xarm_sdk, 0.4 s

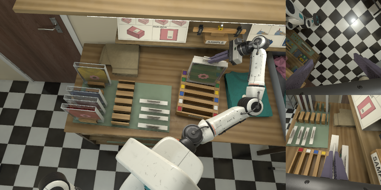R 223 -681 344, 56 32 -76, 50 -87 1, 5. L 260 528 332, 8 -6 -100, -6 100 -6, 128. Base. Camera 109 22 1253, 26 -29 -92, -74 -67 -1
right.set_servo_cartesian([223.0, -681.2, 343.9, 179.5, -40.4, 30.4])
right.set_gripper_position(31)
left.set_servo_cartesian([259.6, 528.4, 332.0, -176.4, 4.4, -176.0])
left.set_gripper_position(850)
base.move(0.0, 0.0, 0.0)

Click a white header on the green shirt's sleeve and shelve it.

right.set_servo_cartesian([219.6, -682.2, 314.8, 179.5, -41.8, 30.4])
right.set_gripper_position(0)
left.set_servo_cartesian([259.4, 528.7, 331.8, -176.4, 4.4, -176.0])
